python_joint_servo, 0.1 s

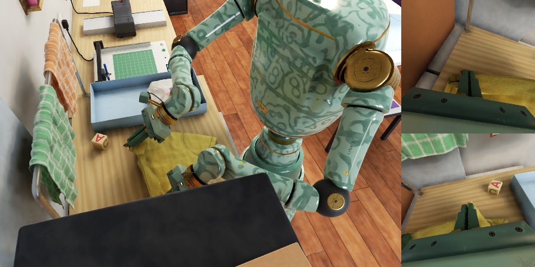R joints 65 9 -73 87 39 -103 109, 610 -19 102, 80 -9 -59, -12 -99 -1, 4. L joints 46 34 -52 99 37 -75 71, 610 189 47, 77 -6 -64, -7 -100 0, 3. Torso joints 391. Base. Camera 678 562 795, -29 -57 -76, -90 44 1
right.servo_j([1.135, 0.157, -1.276, 1.514, 0.688, -1.797, 1.895])
right.gripper.move(0.004)
left.servo_j([0.795, 0.598, -0.907, 1.729, 0.638, -1.307, 1.233])
left.gripper.move(0.003)
torso.move(0.391)
base.move(0.000, 0.000, 0.000)

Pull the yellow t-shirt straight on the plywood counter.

right.servo_j([1.124, 0.156, -1.282, 1.514, 0.676, -1.795, 1.902])
right.gripper.move(0.000)
left.servo_j([0.793, 0.598, -0.907, 1.728, 0.636, -1.306, 1.232])
left.gripper.move(0.001)
